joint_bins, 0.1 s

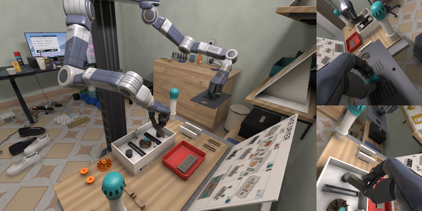R joints 43 34 -59 75 61 -72 -66, 508 -138 138, 7 0 -100, 28 96 2, 3, tips 15 36 124, 23 55 126, 5 54 126, -10 41 58, -21 40 52. L joints 42 58 -62 41 86 -87 -100, 541 296 162, 0 0 -100, 0 100 0, 9, tips 15 -35 124, 24 -59 125, 6 -59 125, -10 -41 59, -20 -38 54. Torso joints 764. Base. Camera 864 -536 529, -59 65 -48, 73 69 4

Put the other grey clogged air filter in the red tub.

128 120 131 133 112 144 147 0 128 128 128 128 128 128 128 128 128 128 128 128 128 128 128 128 128 128 128 128 128 128 0 128 128 128 128 128 128 128 128 128 128 128 128 128 128 128 128 128 128 128
